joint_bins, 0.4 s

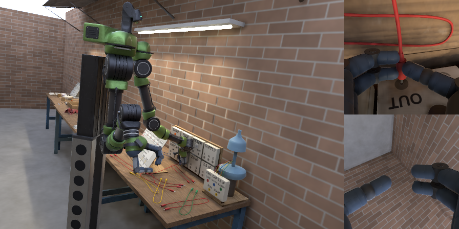R joints 59 -4 140 1 -104 -91, 360 -506 419, 76 1 -65, 47 69 55, 24, tips 0 -21 129, 12 20 130, -12 20 130. L joints 29 12 58 -53 -76 -68, 413 533 47, -1 21 -98, -53 83 19, 2, tips 0 9 126, 12 -11 130, -12 -10 131. Torso joints 822. Base. Camera 483 -1423 808, -10 98 -19, 98 12 13

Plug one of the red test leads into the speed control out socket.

128 128 128 128 128 128 48 128 128 128 128 128 128 128 128 128 129 136 117 127 131 130 0 128 128 128 128 128 128 128 128 128 128 128 128 128
